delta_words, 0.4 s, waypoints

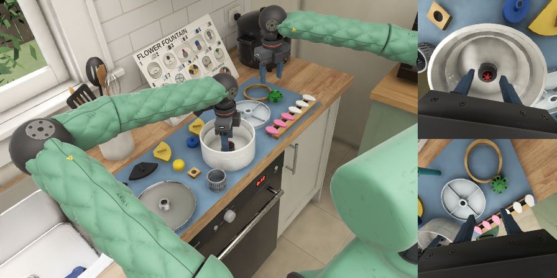R 160 641 1021, 0 100 -1, 91 0 42, 56. L -9 736 804, 1 100 0, 24 0 97, 56. Camera 799, -6 67 74, 100 10 0

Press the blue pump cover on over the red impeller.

R right 0 L left 30 up 54 away 12 cw 9
